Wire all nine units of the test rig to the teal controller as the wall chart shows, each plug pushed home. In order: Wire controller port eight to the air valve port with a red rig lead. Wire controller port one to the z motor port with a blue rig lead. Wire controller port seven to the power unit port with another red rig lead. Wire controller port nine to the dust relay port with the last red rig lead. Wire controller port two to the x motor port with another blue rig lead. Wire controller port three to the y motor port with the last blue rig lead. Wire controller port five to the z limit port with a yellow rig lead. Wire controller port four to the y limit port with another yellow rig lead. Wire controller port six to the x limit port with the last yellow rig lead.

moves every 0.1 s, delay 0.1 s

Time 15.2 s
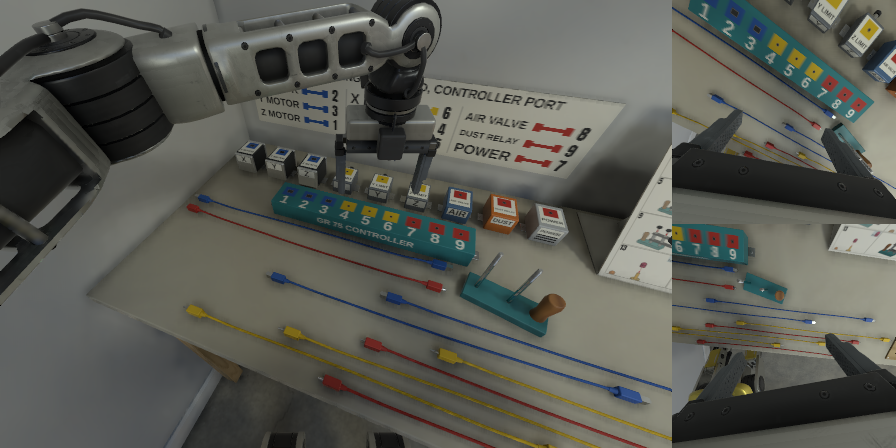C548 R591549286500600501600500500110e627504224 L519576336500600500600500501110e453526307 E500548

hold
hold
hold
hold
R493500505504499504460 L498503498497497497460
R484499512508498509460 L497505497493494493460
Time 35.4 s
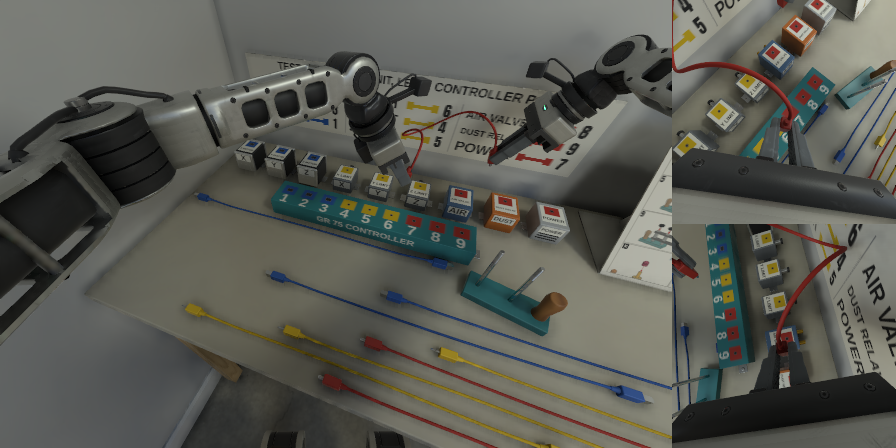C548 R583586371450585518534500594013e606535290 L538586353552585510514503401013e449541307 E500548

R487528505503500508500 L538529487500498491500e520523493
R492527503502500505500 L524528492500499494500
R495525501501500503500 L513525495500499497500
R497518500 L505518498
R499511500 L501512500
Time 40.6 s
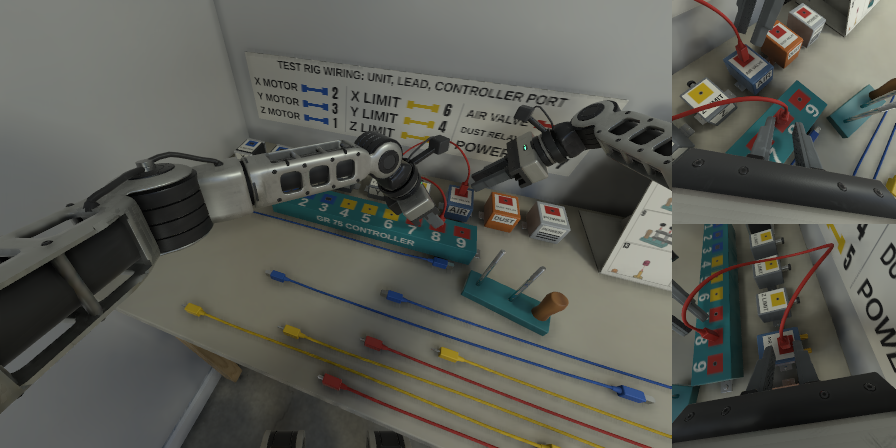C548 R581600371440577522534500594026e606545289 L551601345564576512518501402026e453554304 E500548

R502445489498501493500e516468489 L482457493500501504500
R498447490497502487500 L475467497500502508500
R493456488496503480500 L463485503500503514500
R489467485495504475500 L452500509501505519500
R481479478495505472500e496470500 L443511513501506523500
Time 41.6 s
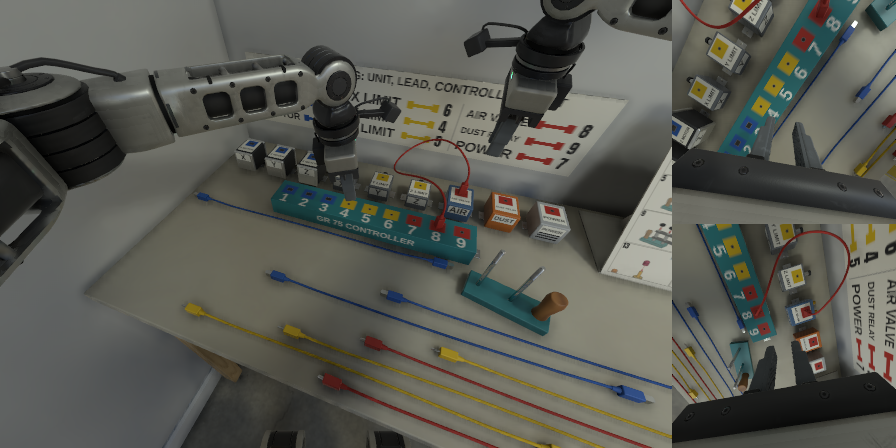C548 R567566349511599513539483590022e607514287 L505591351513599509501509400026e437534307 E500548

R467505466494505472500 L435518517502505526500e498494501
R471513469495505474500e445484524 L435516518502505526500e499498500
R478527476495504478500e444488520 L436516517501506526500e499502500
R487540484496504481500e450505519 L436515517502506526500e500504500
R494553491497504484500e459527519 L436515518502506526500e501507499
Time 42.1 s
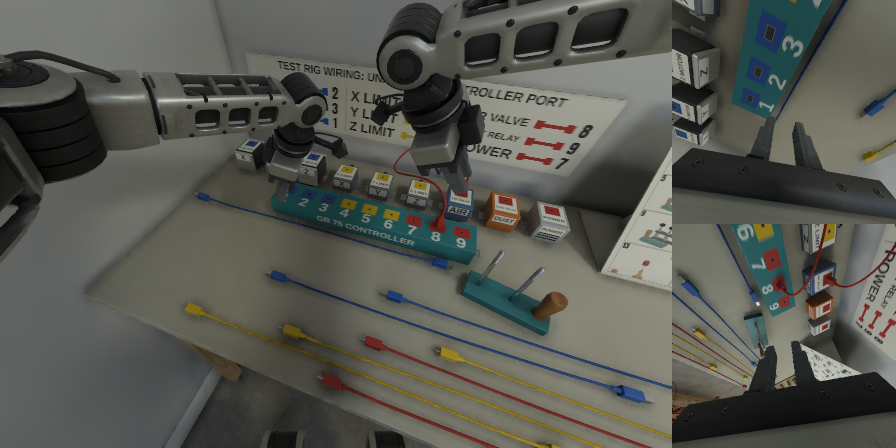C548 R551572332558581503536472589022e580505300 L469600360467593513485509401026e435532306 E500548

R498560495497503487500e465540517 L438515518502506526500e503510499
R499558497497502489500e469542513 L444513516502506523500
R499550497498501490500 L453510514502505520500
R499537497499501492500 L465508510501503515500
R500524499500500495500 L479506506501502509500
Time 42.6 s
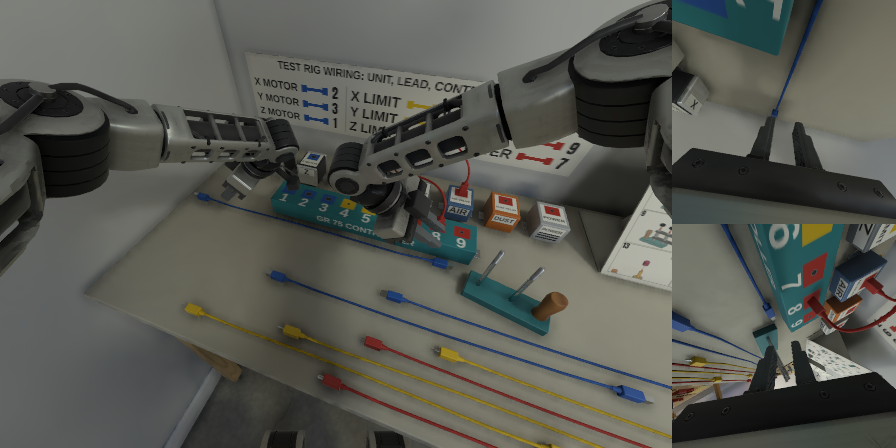C548 R549601329577563495533467589022e560525307 L437607369432570521473502404026e435537306 E500548

R500512500e498514501 L490503503501502504500
R500504500500500500500 L497501501
L501500500500500500500
L501500500
hold
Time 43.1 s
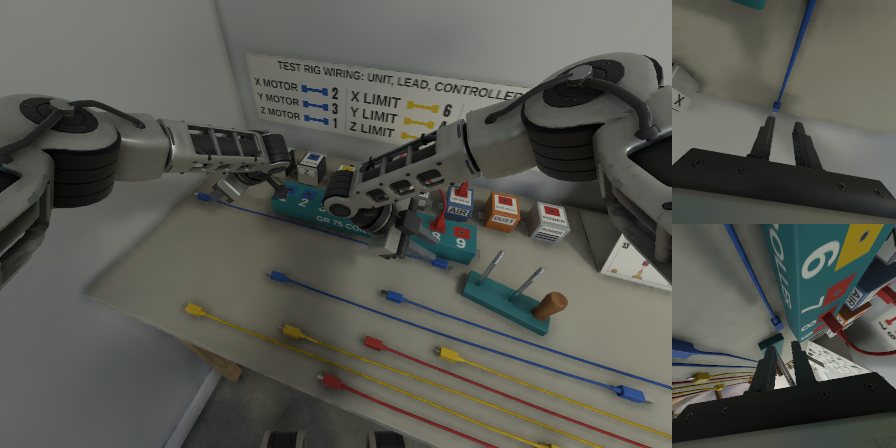C548 R549607329580560494532466589022e557532308 L431609371426564523470500405026e436539306 E500548

R500500500
R502503499
R505507499
R509512499
R511516499
R512517499
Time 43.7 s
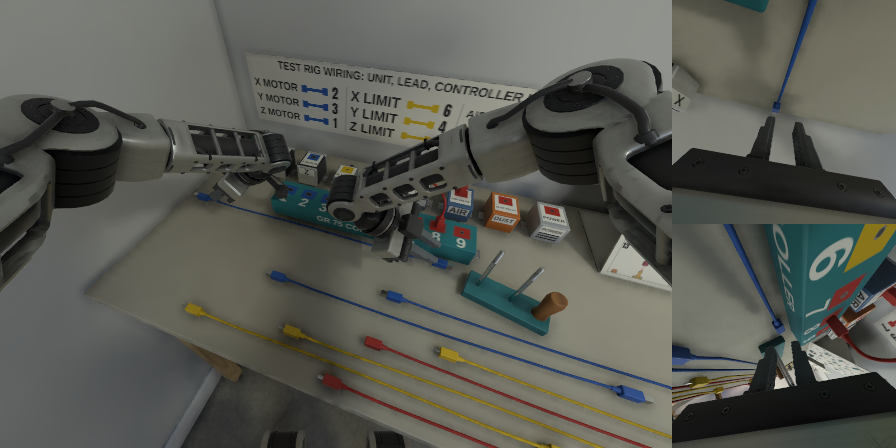C548 R551610328580560494532466589022e559533308 L431609371426564523470500404026e436539306 E500548

R512516498
R508513497499500501500
R503509495497500502500
R497505490492500504500
R494507484486500506500
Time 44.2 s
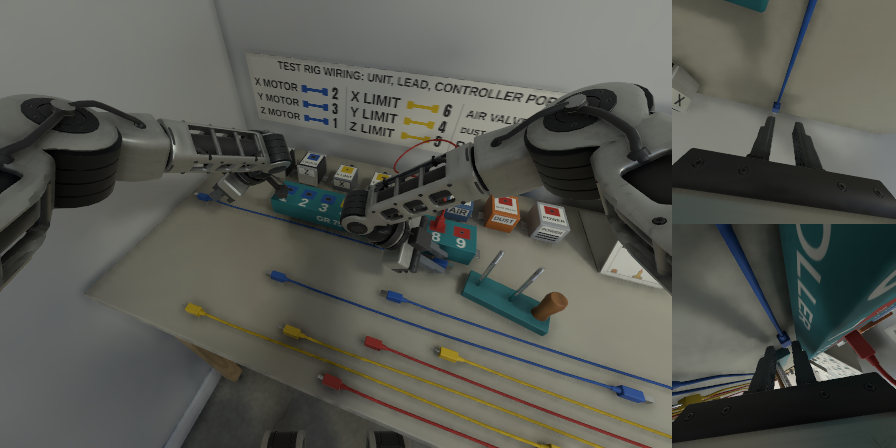C548 R556617328579560494532467589023e562537308 L431609371426564523470500404026e436539306 E500548

R491509479482500507500
R490511477481500507500e501509499
R492512481485500507500e501506499
R494514487489500507478
R498504496494500504500
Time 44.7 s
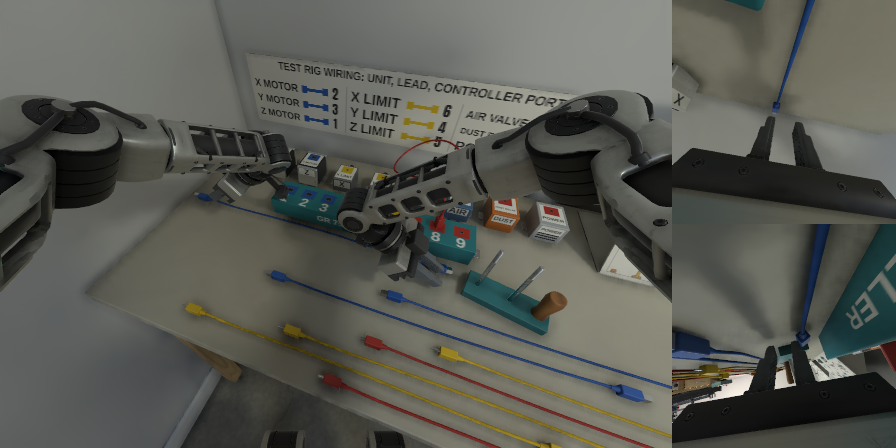C548 R552619319574563478534494594022e562539308 L431609371426564523470500404026e436539306 E500548

R500501501499500502500
hold
R500501501
hold
hold
R500500500500500500500
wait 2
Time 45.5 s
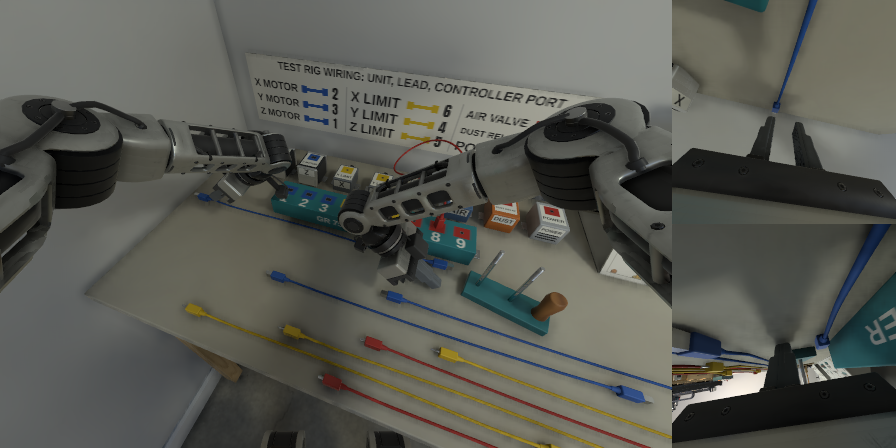C548 R552620317572564474534500594000e563540307 L431609371426564523470500404026e436539306 E500548

hold
R500500500500500500532
hold
hold
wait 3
R498496502
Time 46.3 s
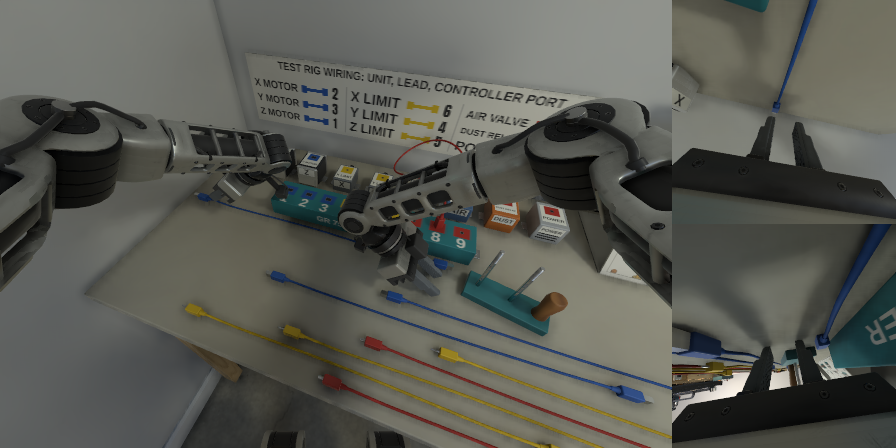C548 R552620317572564474534500594032e563540307 L431609371426564523470500404026e436539306 E500548

R495491504
R491484505502500500500
R490479507503500499490
R492479511507500497500
R496482515512500495500
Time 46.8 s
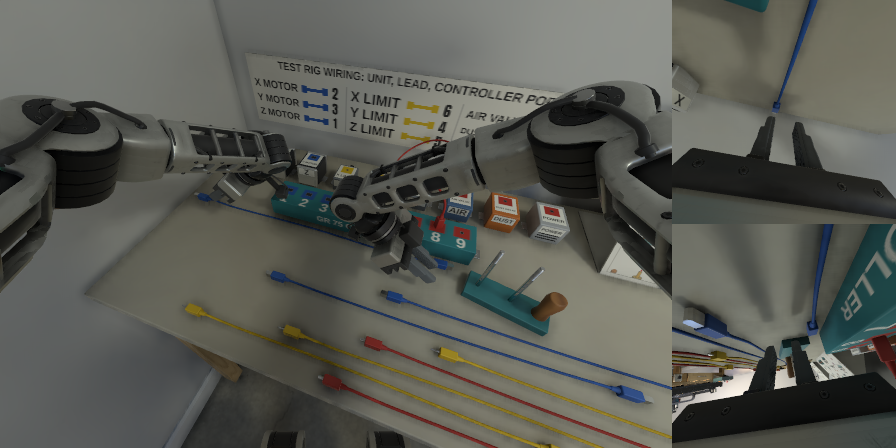C548 R548612320573564476534496594022e561537308 L431609371426564523470500404026e436539306 E500548

R501488517515500494500
R504494517516500494500
R505497513514500495500
R504498508510500496500
R502500504
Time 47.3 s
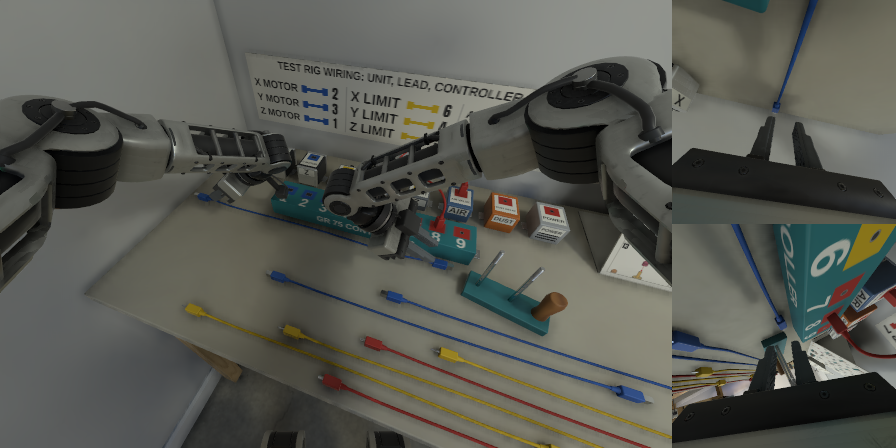C548 R549608328580560493532467589022e558532308 L431609371426564523470500404026e436539306 E500548

Re497497500
hold
hold
R502503500500499500500
R505507499
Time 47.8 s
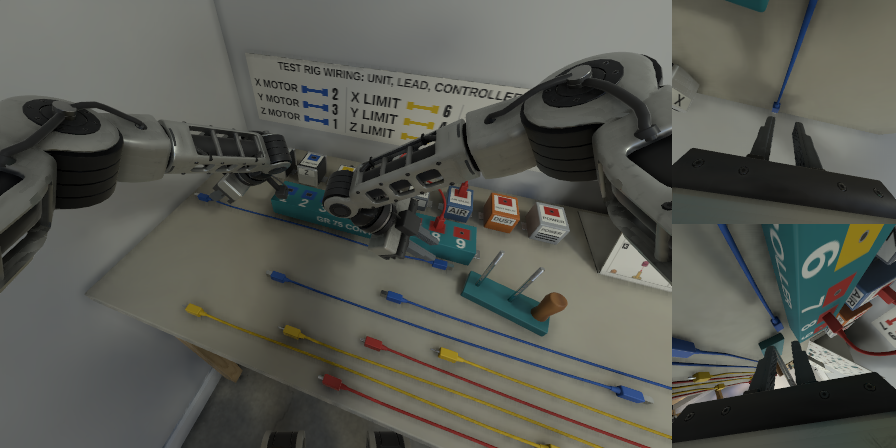C548 R549608329580560494532466589022e557532308 L431609371426564523470500404026e436539306 E500548

R509512498500499500500
R512516498501499500500
R513518498501499500500
R512517498500498500500
R507512497498499501500
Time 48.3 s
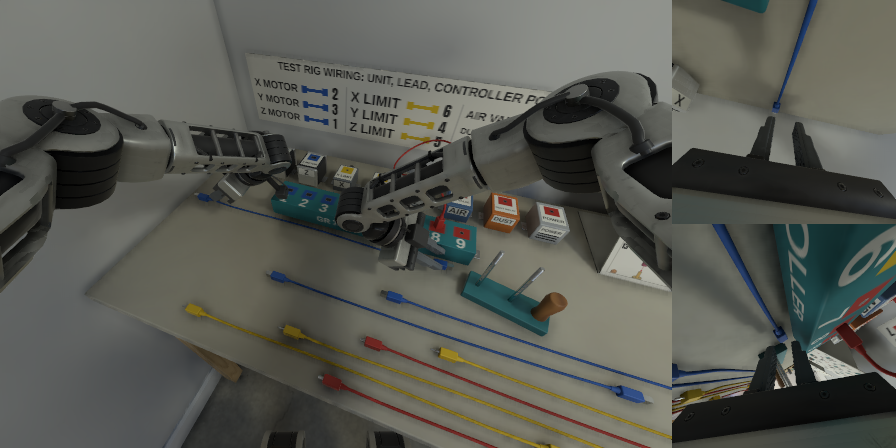C548 R555616328580560497529466589022e561536308 L431609371426564523470500404026e436539306 E500548

R502507495496499501500
R498505490492500503500
R494507485487500505500
R492509480483500506500
R490511477481500507500
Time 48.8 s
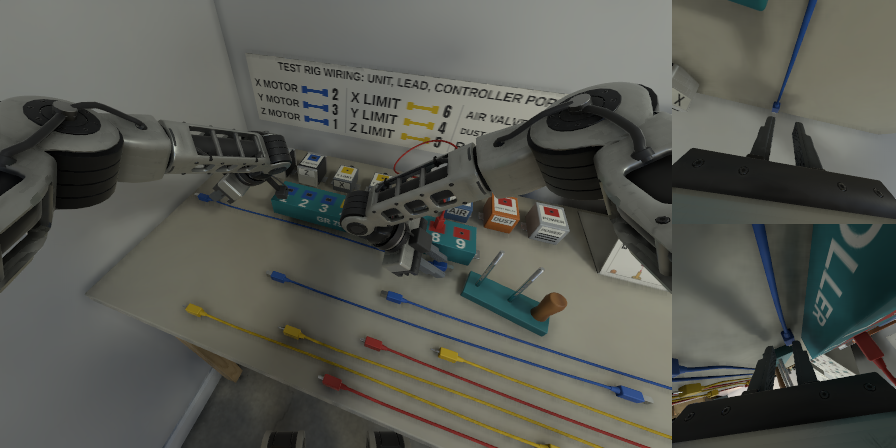C548 R555617325578561490530478593024e562537308 L431609371426564523470500404026e436540306 E500548

R492513480484500507500
R494514486488500507477
hold
R499501499498500502500
hold
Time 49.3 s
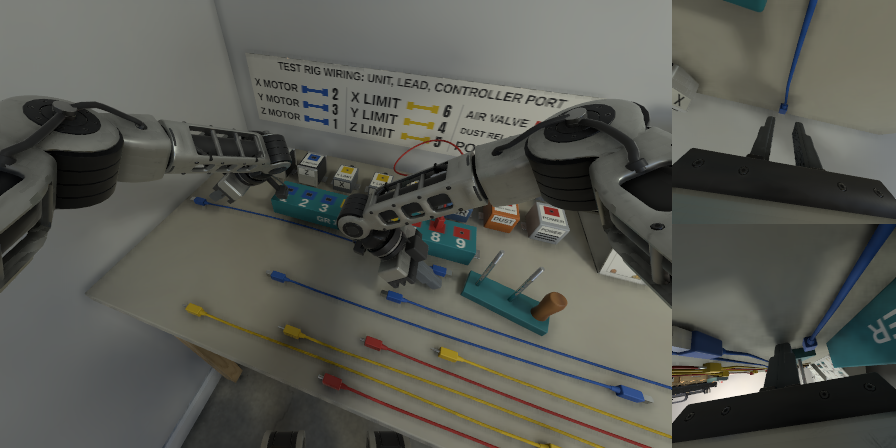C548 R552620317574564477531499595000e563541307 L431609371426564523470500404026e436539306 E500548

hold
hold
R500500500500500500500
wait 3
R500500500500500500532
hold
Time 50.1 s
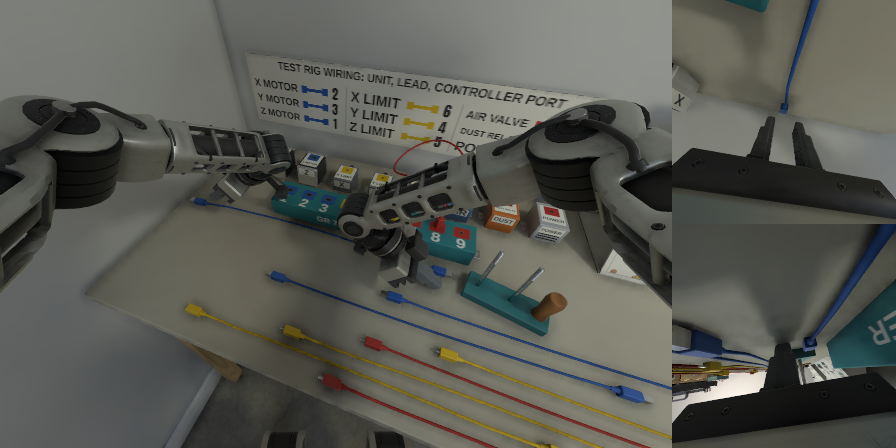C548 R552620317573564476531500595010e563541307 L431609371426564523470500404026e436539306 E500548

hold
hold
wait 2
R498496502
R495491503501500500500
R491484505502500500500
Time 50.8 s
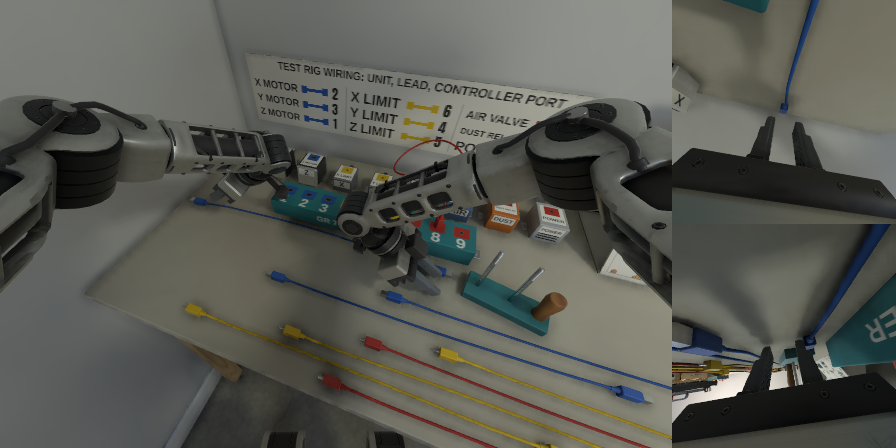C548 R551619317573564476531500595032e563540307 L431609371426564523470500404026e436539306 E500548

R490479506503500499490
R492479511508501497500
R496482516512501495500
R500488519515501495500
R504493518516502494500
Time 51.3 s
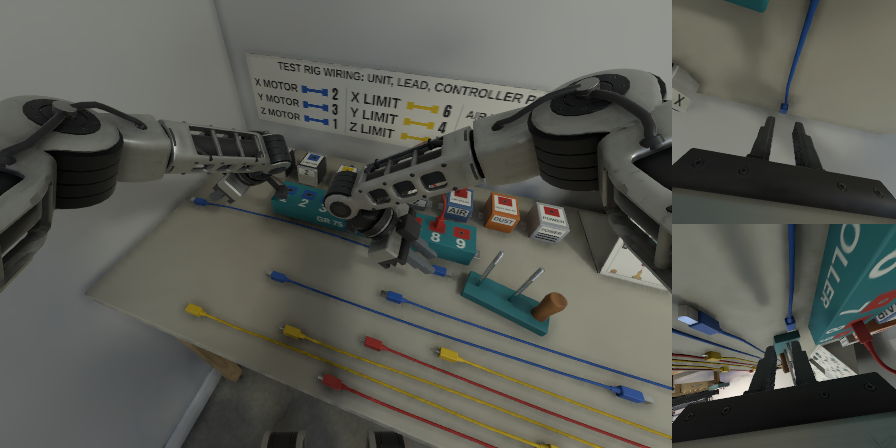C548 R547609323576563484532485594022e560535308 L431609371426564523470500404026e436539306 E500548

R505497514513502495500
R504499509509501497500
R502500504505500499500
R500500501
hold
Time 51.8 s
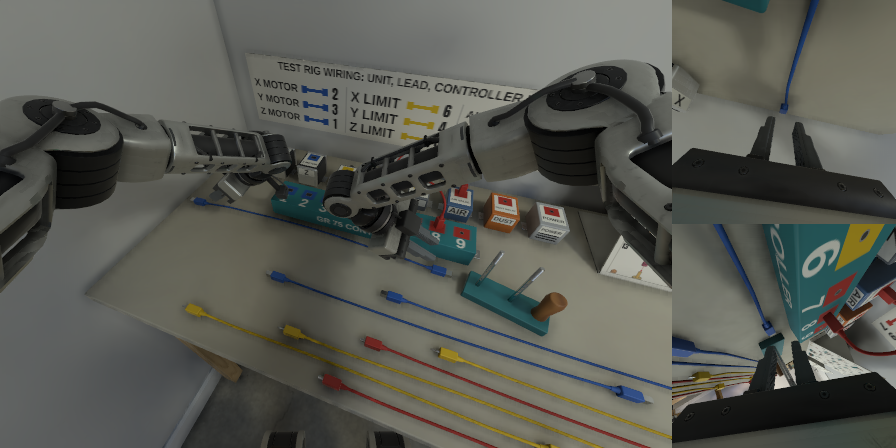C548 R549608329580560494532466589022e559533308 L431609371426564523470500404026e436539306 E500548

hold
R500501499497498500510 L493500500500498500500
R499501498494495501500e499497500 L486500500500497500500
R499502496490492502500 L481501499500496500500
R498502495486489503500 L480500498500495500500
R498503494484488504500 L482500499500496500500
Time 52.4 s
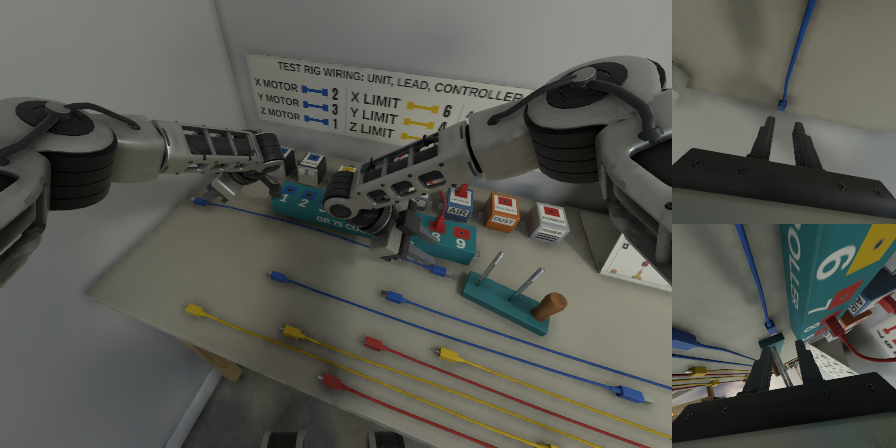C548 R549608328579561494526475593032e558532308 L426609371426564520474500403026e434540306 E500548

R499502495484488503500 L485500499500497500500
R499502496488491502500 L490500499
R499501497492494502500 L497500500
hold
hold
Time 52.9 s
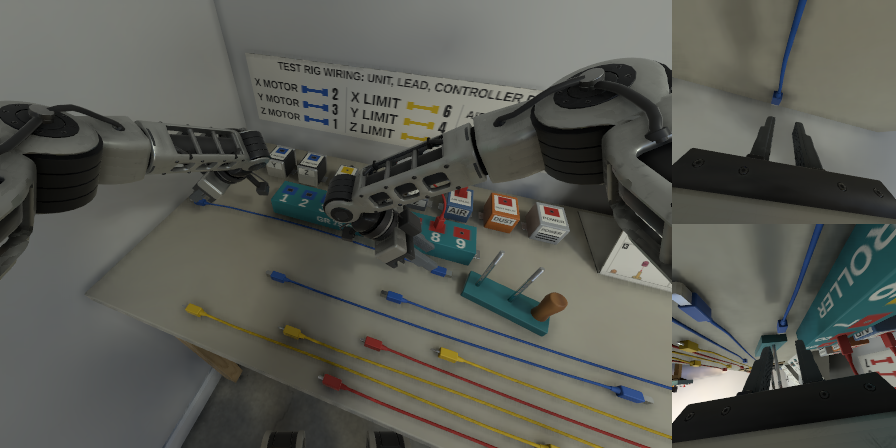C548 R548609325577563493509500600032e560533308 L420609370425564516479500402026e431540305 E500548

R500500500500500500500
hold
R500501500
R503504500500499500500
R506509499
R510515499501498500500
R513519499501497500500e503507500
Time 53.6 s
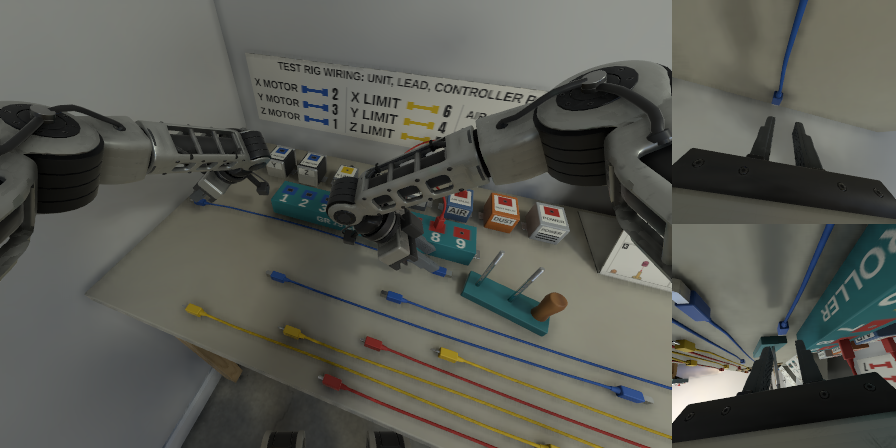C548 R549611325577564494507501600032e561533308 L420609370425564516479500402026e431540305 E500548

R513519499500497500500
R510515500500498500500
R507511500
R504507500
hold
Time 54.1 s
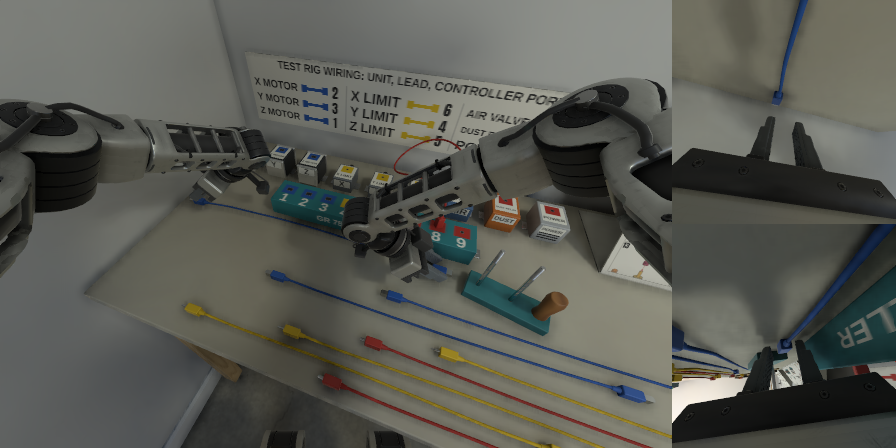C548 R555620325577564498503500600032e563537307 L420608370425564516479500402026e431540305 E500548

hold
R500502500500500500468
hold
hold
hold
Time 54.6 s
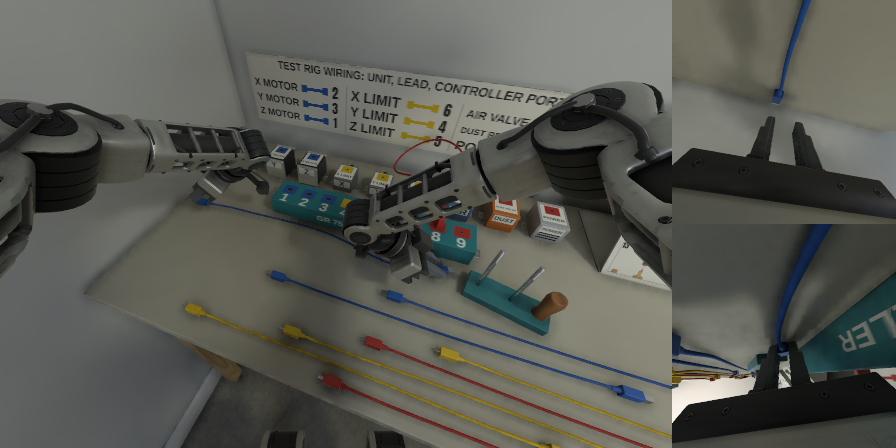C548 R555620325577563498503500600014e563537308 L420608370425564516479500402026e431540305 E500548

hold
hold
R500496500501500501500
R498491499502501501500
R496486500507503501500
R495485500512506502500
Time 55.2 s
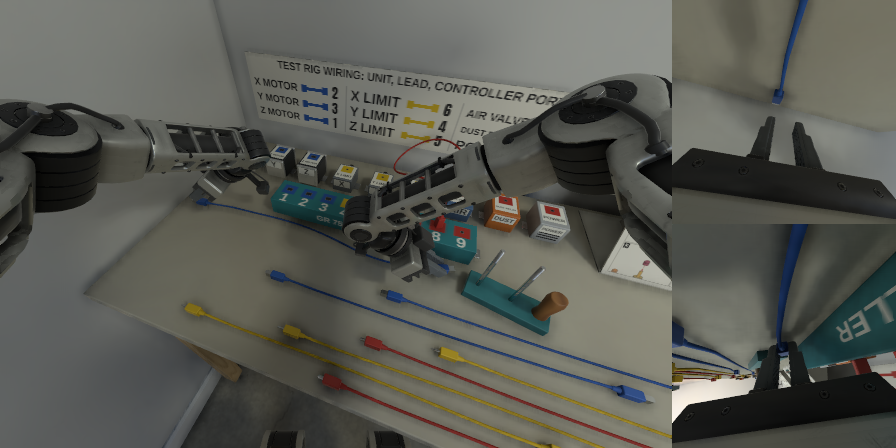C548 R555617325577564499504497600014e564536307 L420608370425564516479500402026e431540305 E500548

R495488501518509503500
R495492502523512504500
R495495502526513504500e501493500
R496497502527514504500e499492500
R496497502528514505500e500496500
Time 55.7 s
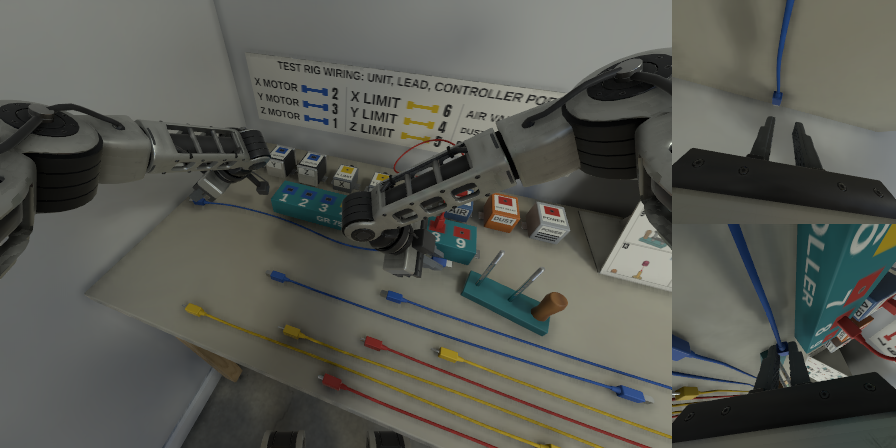C548 R552613326573567511524459588014e566531307 L420609370425564516479500402026e431540305 E500548

R496497501528514505500
R496496501527513505500
R496496501527513504500
R497496502528514504500
R497495502528514505500
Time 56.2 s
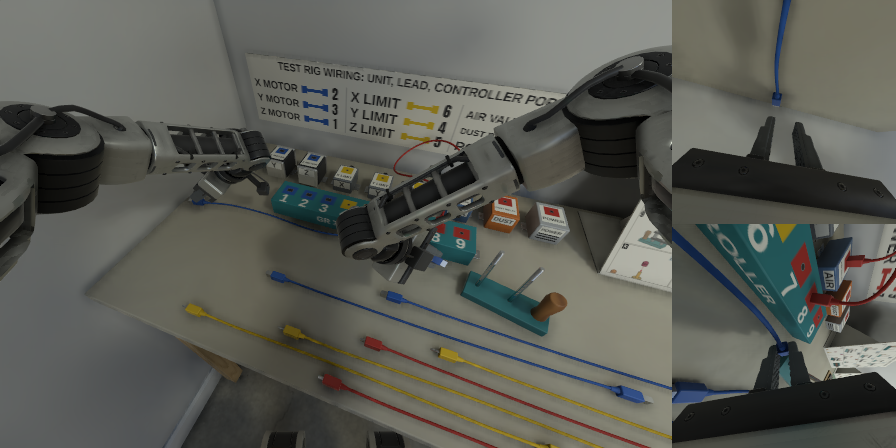C548 R550611327572563529549424542014e566531307 L420609370425564516479500402026e431540305 E500548

R497495501528514505500
R496495500527513505500e490504501
R497496501525512504500
R498495501523511504500
R499497500517509503500
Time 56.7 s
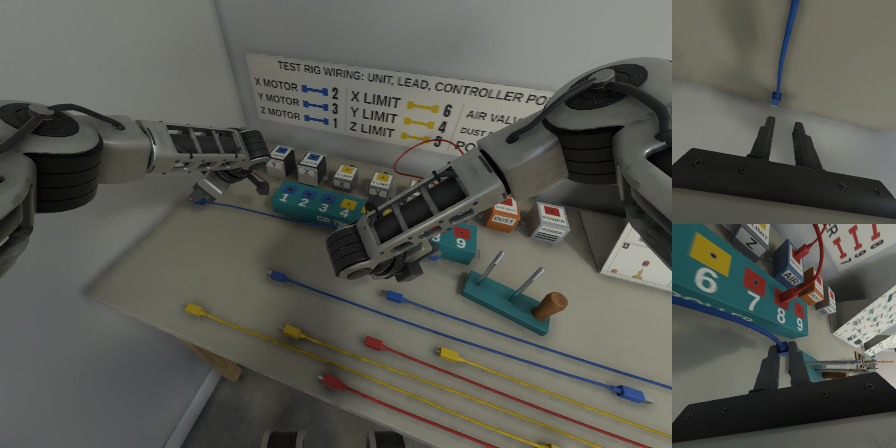C548 R548608327575553539560420494014e563533308 L420609370425564516479500402026e431540305 E500548

R499498500511506502500
R499499500
hold
R500500500500500500500
hold
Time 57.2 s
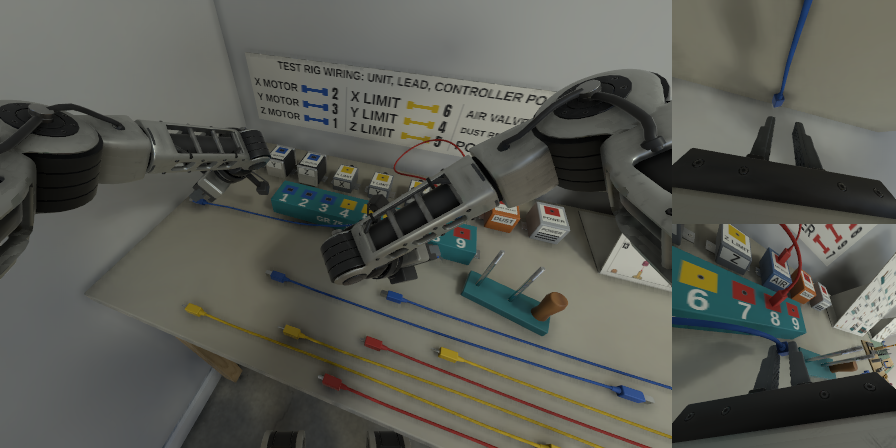C548 R548607327577550541561423479014e561535308 L420609370425564516479500402026e431540305 E500548

hold
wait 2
L499501500
L498504502
L495509505500501500500
L492516508499502500500
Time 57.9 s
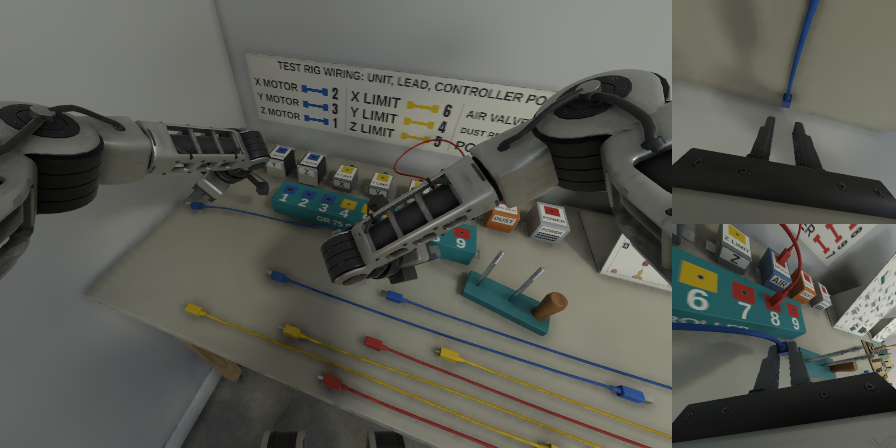C548 R548607327577549541561423479014e561535308 L419609370425564516479500402026e431541305 E500548

L490520510500503500500
L490519509
L491516506500501500500
L495513503
L498515500499501498474
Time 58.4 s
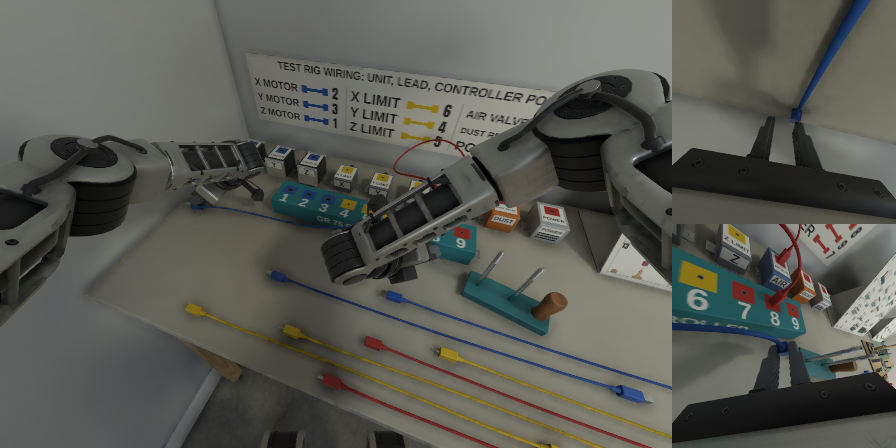C548 R548607327577550541561424479014e561535308 L414617375425563519476500403026e435549305 E500548

hold
hold
hold
hold
hold
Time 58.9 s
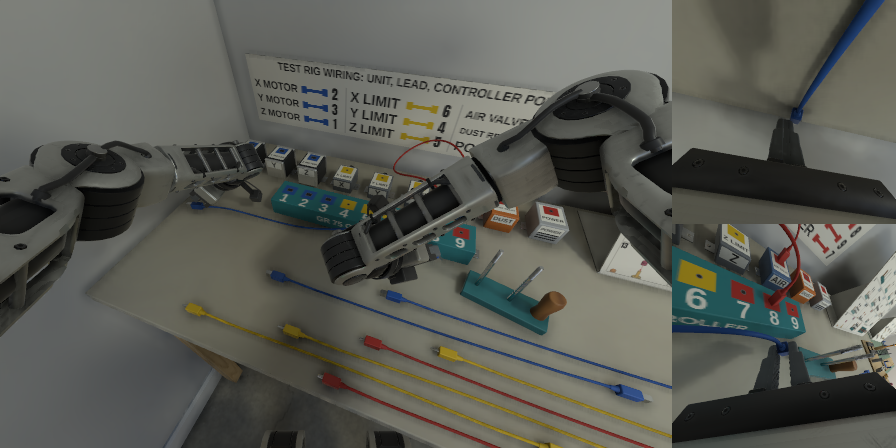C548 R548607327577549541561424479014e561535308 L413617376424562519476499403000e436550305 E500548

L502509499500501497532
L502504499
L499503498499500498500
hold
hold
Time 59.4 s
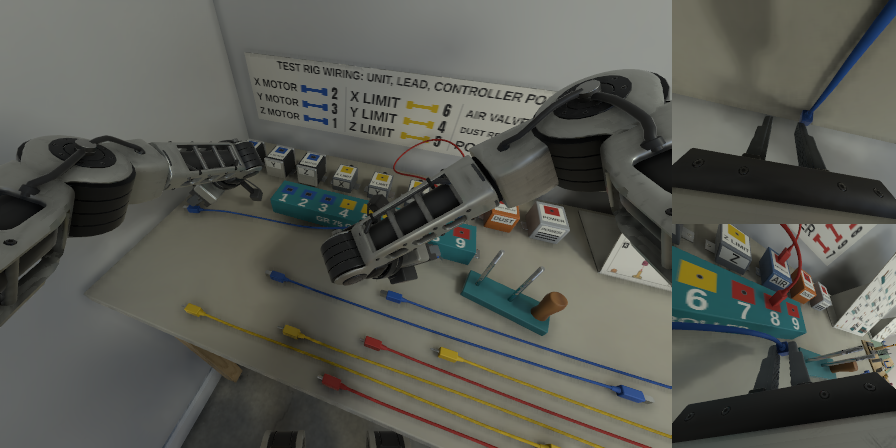C548 R548607327577550541561423479014e561535308 L414617375425564519475499403032e435548304 E500548

hold
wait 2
L502499498
L505494497
L508487497
L510483497500500500495e497482502
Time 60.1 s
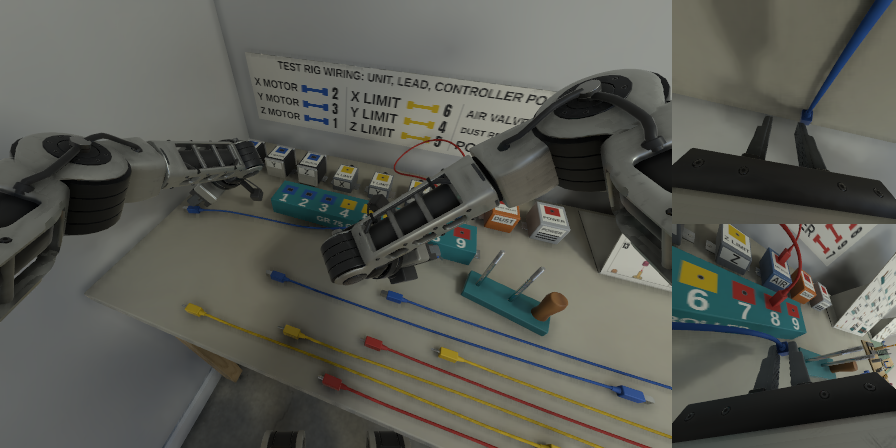C548 R548607327577549541561423479014e562535308 L415616375426564519475499403032e434547304 E500548

L511483497
L511487497
L508494498
L504498499
L502500499
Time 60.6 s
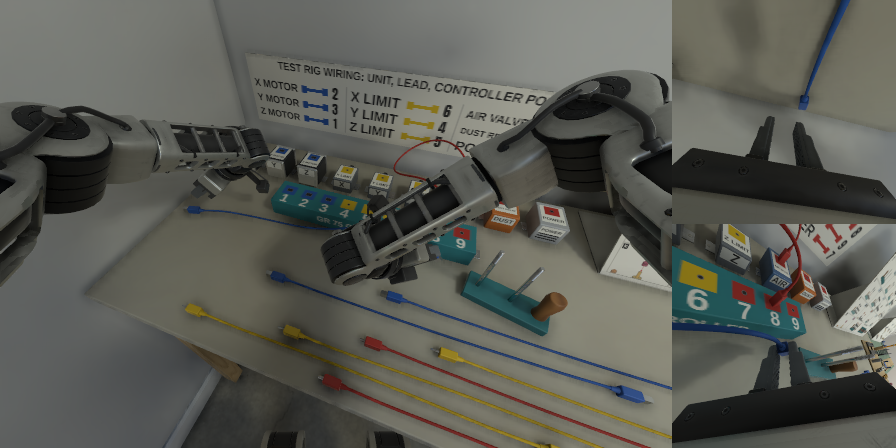C548 R548607327577549541561423479014e561535308 L420609373426564519475499403027e433540305 E500548

L501500499501500500500
hold
hold
R500500500497498500500 L499501498500498500500
R500500501493495501500 L499501495500496500500
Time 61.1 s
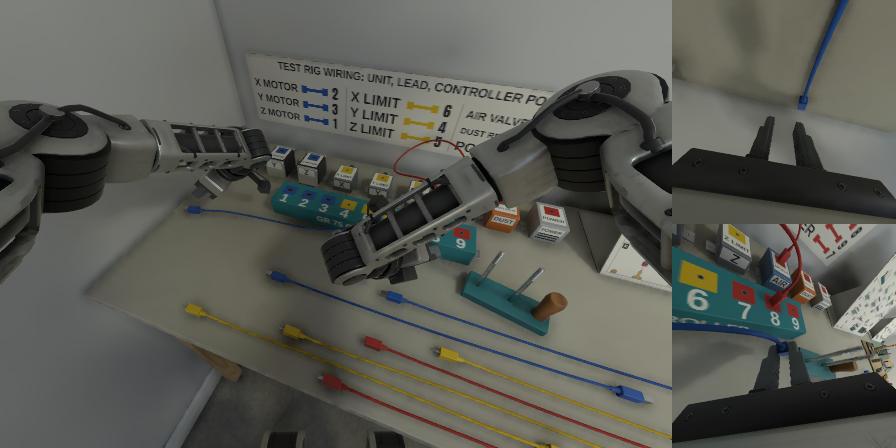C548 R548607327577549541561423479014e561535308 L421609373426564520475500403027e432540305 E500548

R500501501487492502500 L500500494499495500500
R500501501481489503500 L500500494500495500500
R501501501477486504500
R501501501475485504500
R501500501474485504500e518485496
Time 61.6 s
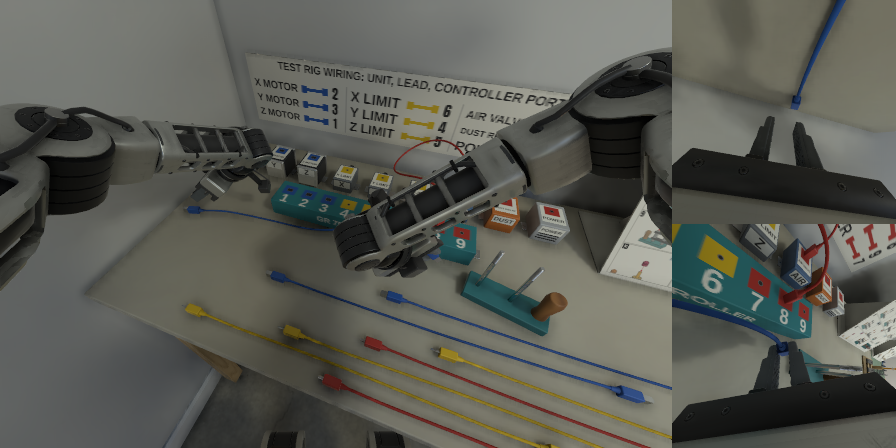C548 R548608328566566536565426517014e571528307 L420609371424564514482500402027e433541305 E500548

R500500500474484504500 L500500500
R501500499474484504500
R501500499474484503500
R501499500474484504500
R502499499474484504500
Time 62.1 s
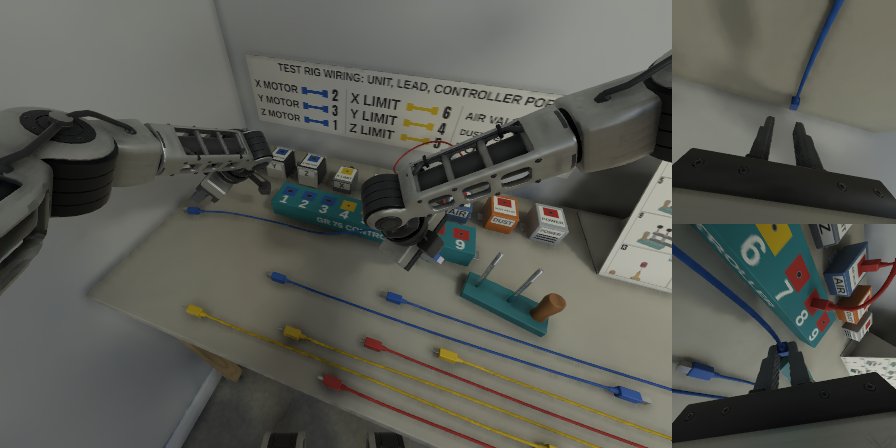C548 R548609327554582519558448562014e578525305 L420610370424564514482500402027e433542305 E500548

R502498499474484504500
R502498498474484503500
R502498498476485503500
R502499498479487503500
R501498499485490502500
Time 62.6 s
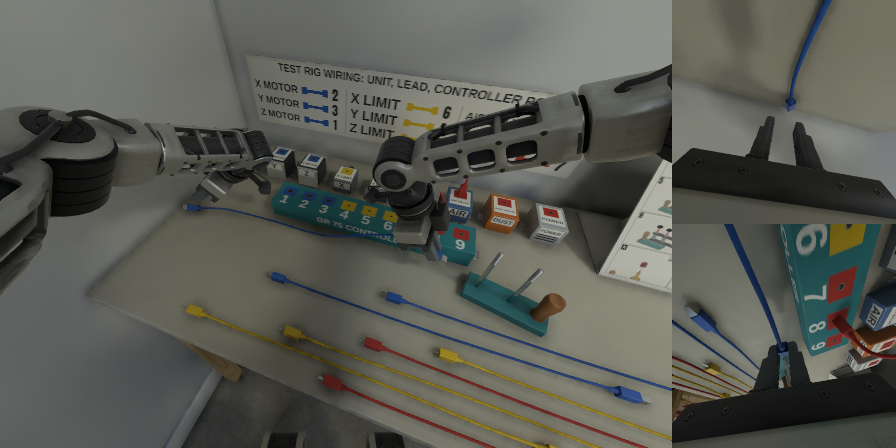C548 R549608326546588491537490592014e581526304 L420610371424564514482500402027e433541305 E500548

R501499499490493501500
hold
R500500500498499500500
hold
hold
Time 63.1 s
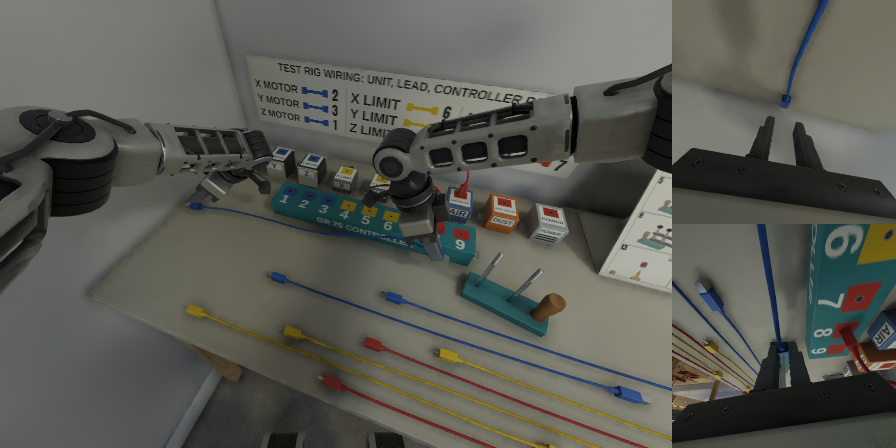C548 R550607326546587481527507596014e580528304 L420610371424564514482500402027e433541305 E500548

L497504500
L493509501499500500500
L488516503
L486520504
L486519503
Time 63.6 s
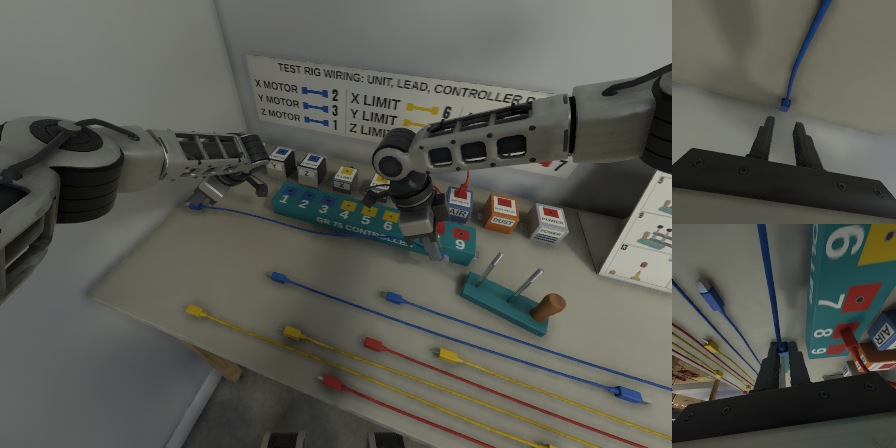C548 R550607326546587481527507596014e580528304 L417614371424564514482499402027e434545305 E500548

L488516503
L493512502
L497507501500500500500
L499503500
hold
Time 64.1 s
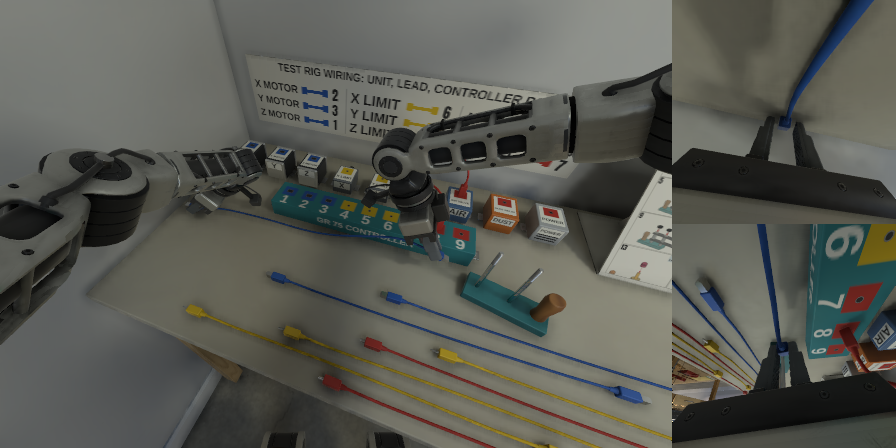C548 R550607326546587481527507596014e580528304 L412621372424564513482499402027e437552304 E500548

hold
L500501500500500500473
hold
hold
hold
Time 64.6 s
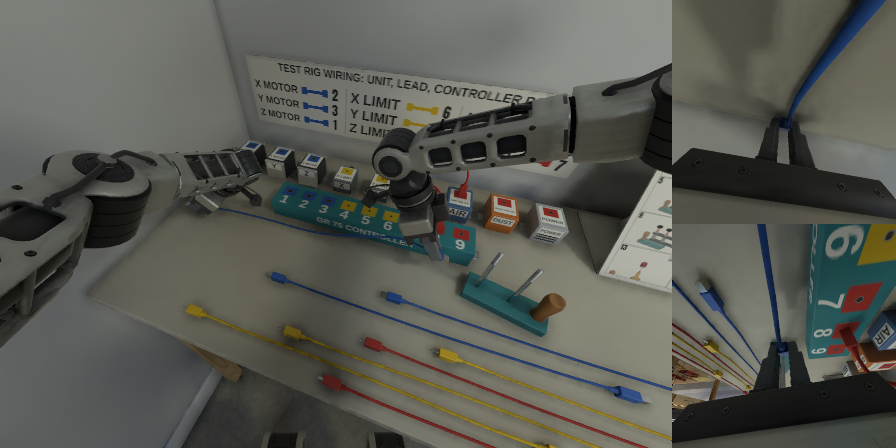C548 R550607326546587481527507596014e580528304 L412621373424564514482500402014e437552304 E500548

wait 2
L500495499
R500499500 L502487499500499499500
R500494496502502501500e504493498 L504475500502497497500
R500487491504505502500e508486496 L507466499503495494500
R500478484506508502500e516482492 L507457499506492489500
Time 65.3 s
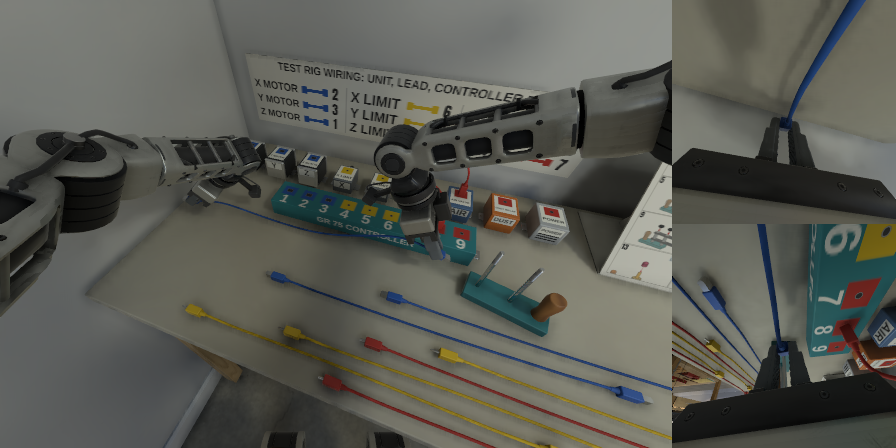C548 R550605325545587482529505596014e581526304 L413613372426566513485502401014e433546304 E500548

R500471480509511503500 L507451500509488484500
R500466479511513504500e515489491 L509451501511486480500e476464494
R502464483511515504500e525477482 L514453504512484479500
R506467497512516505500 L522460508512484478500
R509472513512516505500 L530468510512484478500
